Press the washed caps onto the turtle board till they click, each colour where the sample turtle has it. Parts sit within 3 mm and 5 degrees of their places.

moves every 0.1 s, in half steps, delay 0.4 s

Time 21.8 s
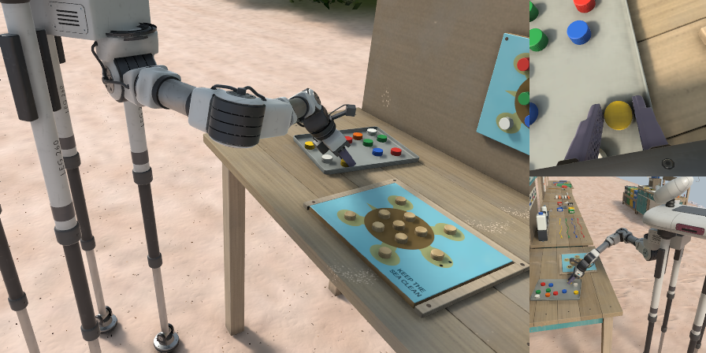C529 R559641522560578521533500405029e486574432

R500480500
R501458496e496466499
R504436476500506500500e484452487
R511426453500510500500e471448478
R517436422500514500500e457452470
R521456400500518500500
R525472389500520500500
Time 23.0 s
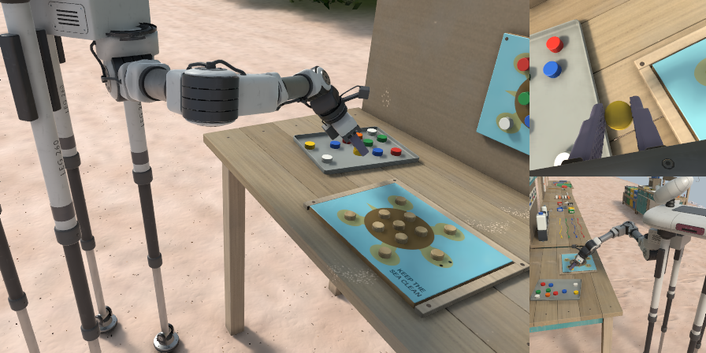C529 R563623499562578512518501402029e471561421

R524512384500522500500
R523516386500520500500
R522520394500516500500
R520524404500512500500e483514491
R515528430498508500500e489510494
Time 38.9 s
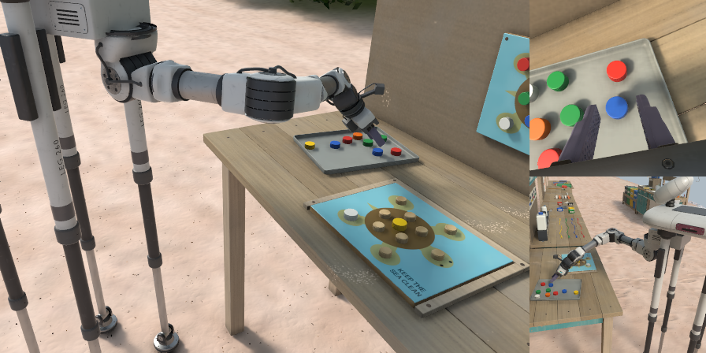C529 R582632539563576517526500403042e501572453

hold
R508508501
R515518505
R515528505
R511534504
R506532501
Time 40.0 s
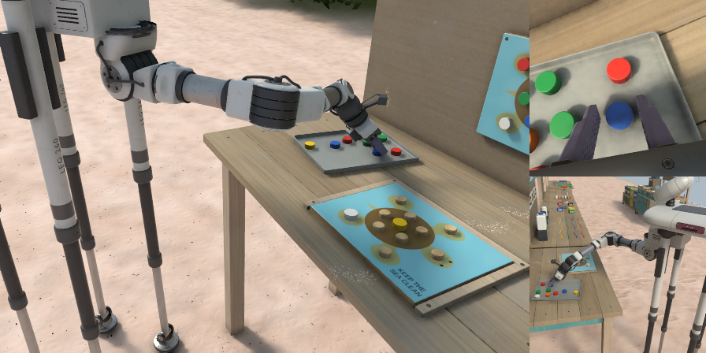C529 R585640540563576517526500403042e503577455

R500500500500500500460
R500500500500500500460
R500500500500500500468
R500498500
R500482500
R499462496
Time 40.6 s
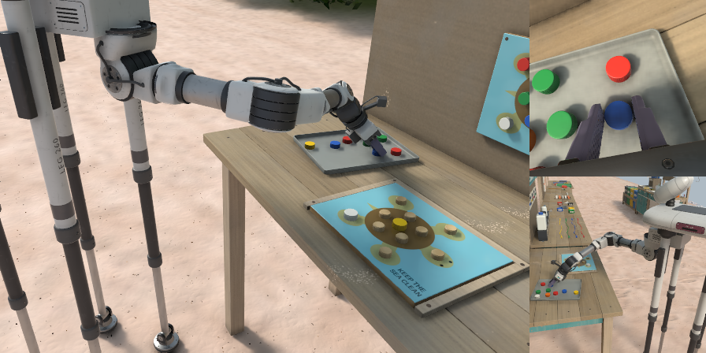C529 R585641540563576517526500403029e503577455

R499442475500502500500
R499434449500504500500
R500444423502508500500e467462447
R500462402500510500500e458466439
R500476392500512500500
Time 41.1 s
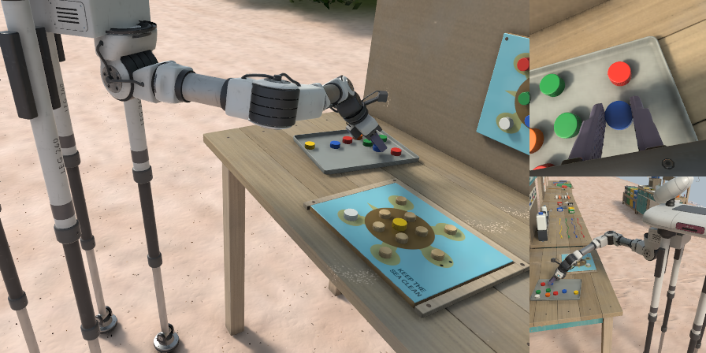C529 R585634538563576516525500403029e502573453

R500484390500514500500
R498492390500514500500
R499498388500514500500
R499500388500514500500e452494452
R499504388500514502500e451490456
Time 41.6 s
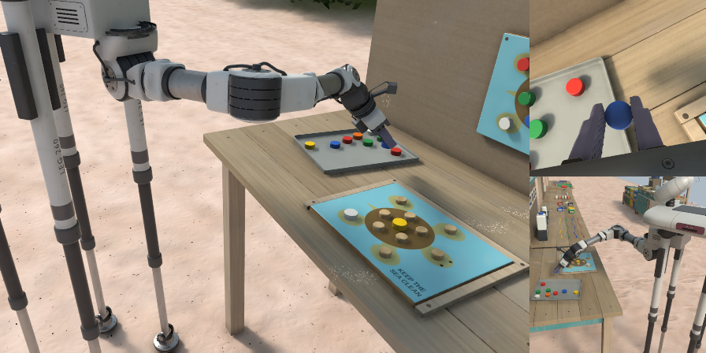C529 R584624514565575511516500401029e491566438

R499506388500514502500
R499510388500514500500
R499512388500514500500
R498516390498512500500
R499518398498510500500
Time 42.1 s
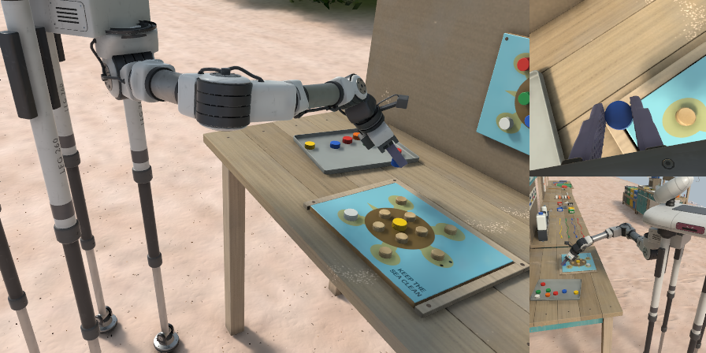C529 R583624488565576504505500400029e481565428

R498524410500508500500e469510480
R500526435e476508485
R500524457500502500500
R499516482
hold
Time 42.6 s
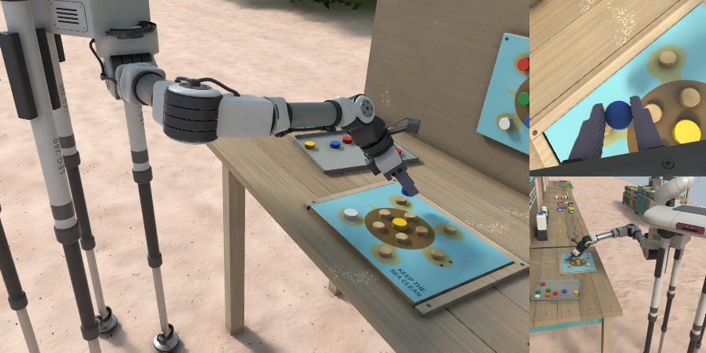C529 R583629458565576496494500400029e467568418

hold
hold
R502506500
R502512500
R500516500
R500514500
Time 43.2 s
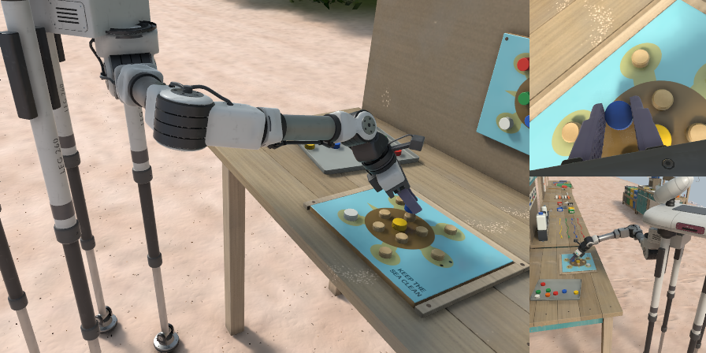C529 R582632453565576496493500400029e465569417

R500514500
R500516500
R502522500
R502526498
R502524500
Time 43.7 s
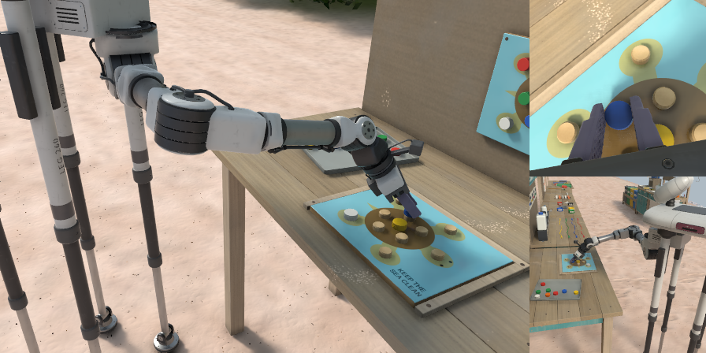C529 R583635452565576496493500400029e466571417

R502528498
R502530498
hold
hold
hold
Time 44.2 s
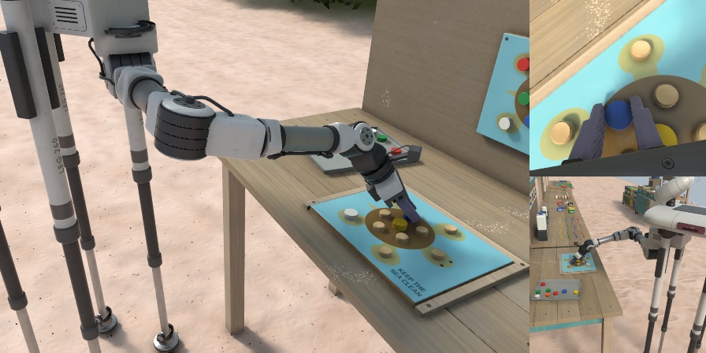C529 R583638452567575496494500400029e466574417

R500510500
R500498500
R500496500
hold
hold
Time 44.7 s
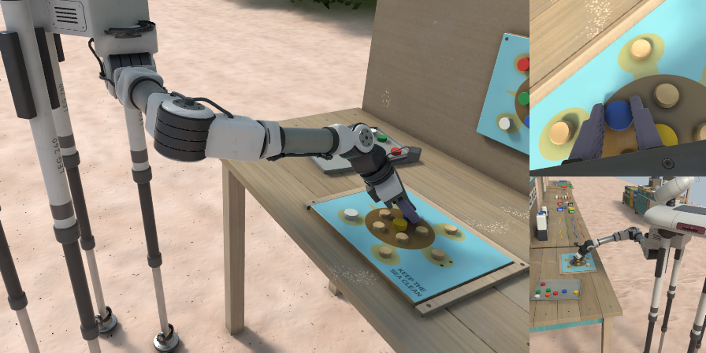C529 R583638452566575496494500400029e466574417

hold
hold
R498496500500500500510
R498496500500500500508
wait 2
R498500500
hold
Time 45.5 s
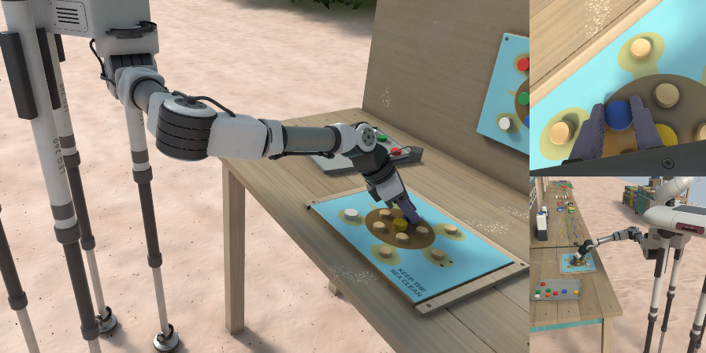C529 R583638452565576496494501400029e466574417

hold
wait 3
R500482502
R501462506
R504448531500498500500
R509448561500494500506e525466517
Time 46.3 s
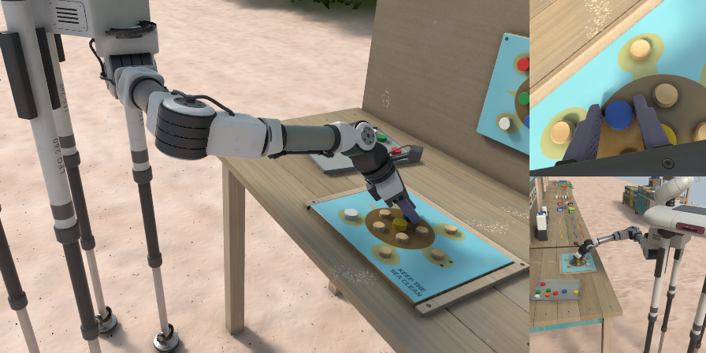C529 R583638452565576496493500400037e466573417

R512460590500492500500e538472525
R515472603500490498500e545484531
R516486609500488498500e550494536
R516492609500488500500
R516496611500486500500
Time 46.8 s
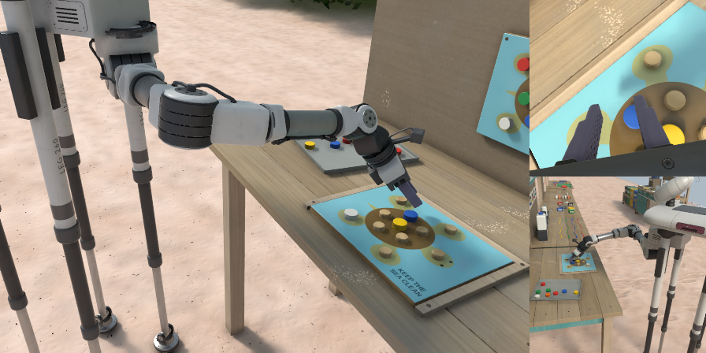C529 R584627461565576498496500400037e470566420

R514498610500486498500
R514502610500486498500
R514504610500486500500
R516506611500486500500
R516508611500488498500e553506565
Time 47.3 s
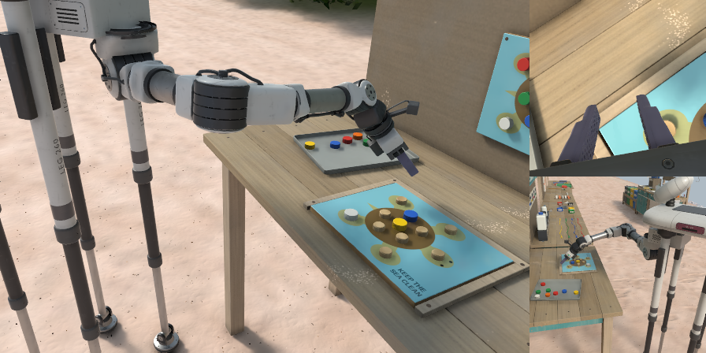C529 R588625489566575505507500400043e484566430

R514512608500488498500
R513516606500488500500
R512522600500490500500
R512524590500494498500
R508526565500496498500
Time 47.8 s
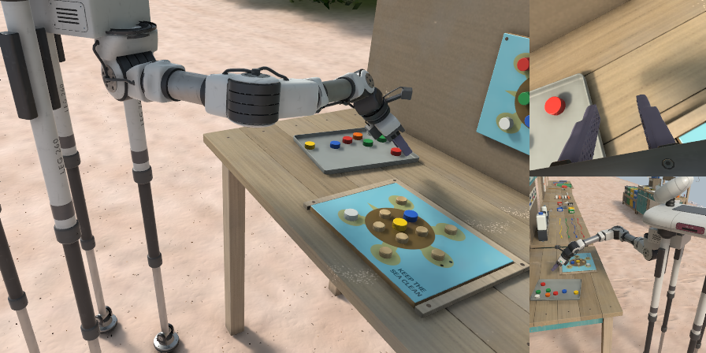C529 R592626515565575512517500402043e494568442

R507522540
R503514517
R501506506
hold
hold
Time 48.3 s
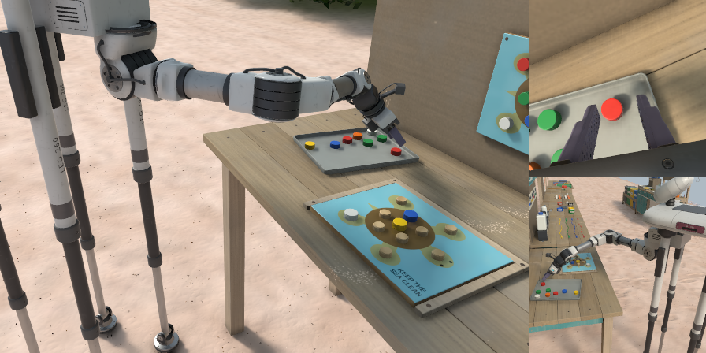C529 R596632539565574517525500403043e505574459

R508508501
R514516503
R514528503
R510532502
R504530503
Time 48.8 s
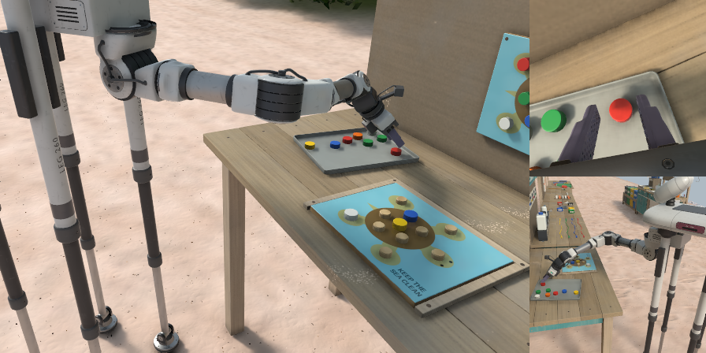C529 R597633541565574517525500403043e505575460

R502520500
R500512500
hold
hold
hold
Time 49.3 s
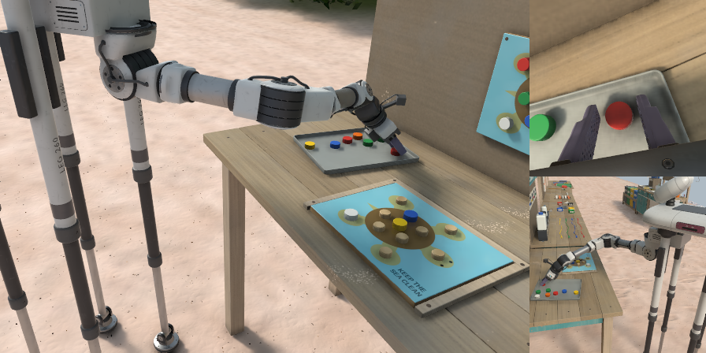C529 R599640541565574517525500403043e506579463

R500500500500500500460
R500500500500500500460
R500500500500500500460
hold
R500500500500500500471
hold
R500490500
R500472500
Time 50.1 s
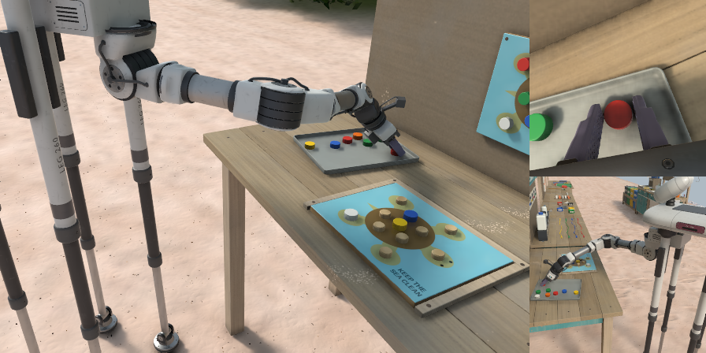C529 R599641541565574517525500403029e506579463

R498450487
R492434468500504500500
R489434441500506500500
R483452417500508502500
R480468401500508502500
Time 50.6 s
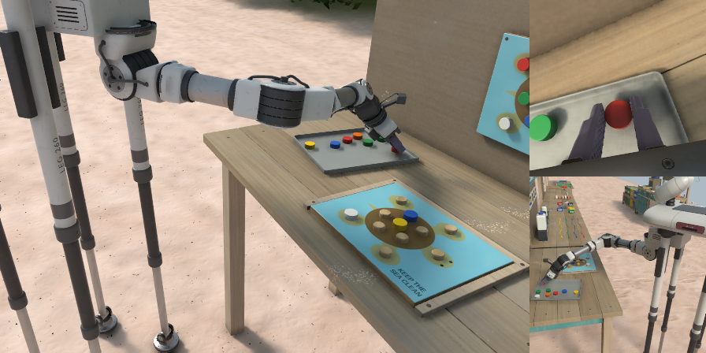C529 R599636541565574517525500403029e506576461

R477482396500510500500e451480424
R477490394500510500500e448484427
R477498392500510500500e449492434
R479500392500510500500e445492435
R477506392500510500500
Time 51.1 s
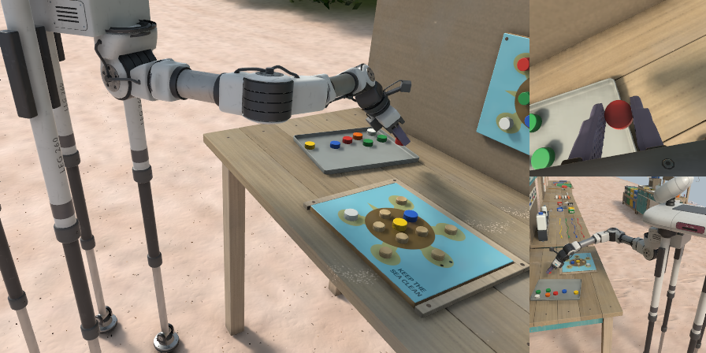C529 R594624520566574512518500402029e497569445

R477512392500510500500
R477514394500510502500
R478518398500510502500
R481524407500508500500e447506459
R483528426
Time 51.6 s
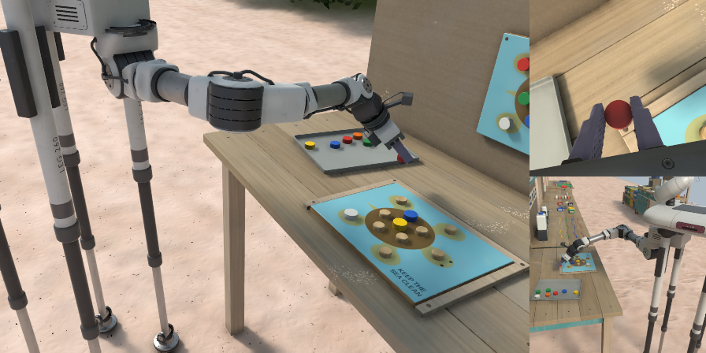C529 R587625492567574506509500400029e482568429

R489528451500502500500
R495522475
R498510489
hold
hold
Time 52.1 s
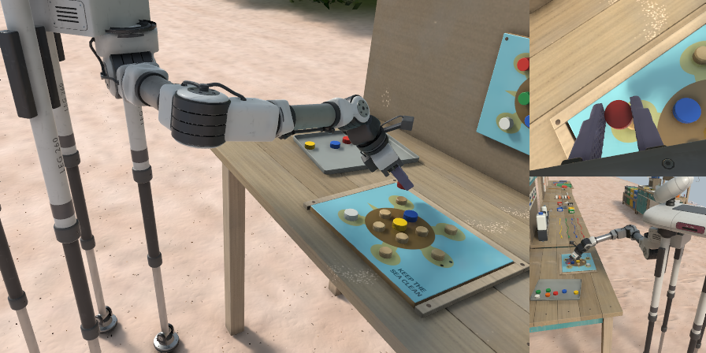C529 R582631471567574503504500400029e470570420

R502500500
R502504500
R502510500
R502516500
R502516500
R500516500
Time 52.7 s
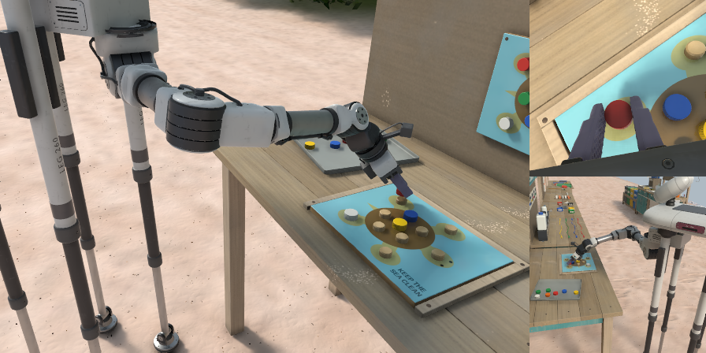C529 R582632469567575503504500400029e470571419

R498516500
R500518500
R502524500
R504526501
R504526501
